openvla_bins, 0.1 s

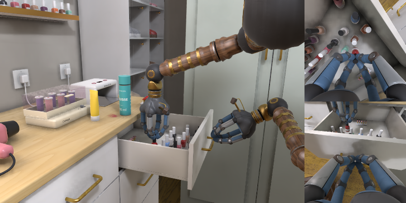R 288 156 1127, -83 47 30, 51 44 74, 6, tips 0 -13 179, 13 0 180, 0 13 179, -13 0 179. L 10 152 1134, 0 97 24, -37 22 -90, 11, tips 0 15 178, 14 -1 178, -1 -16 179, -16 1 179. Camera 532, 0 -97 -24

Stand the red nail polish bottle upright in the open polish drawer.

128 128 128 128 128 128 5 128 128 128 128 128 128 128 128 128 128 128 128 128 135 130 128 128 128 0 128 128 128 128 128 128 128 128 128 128 128 128
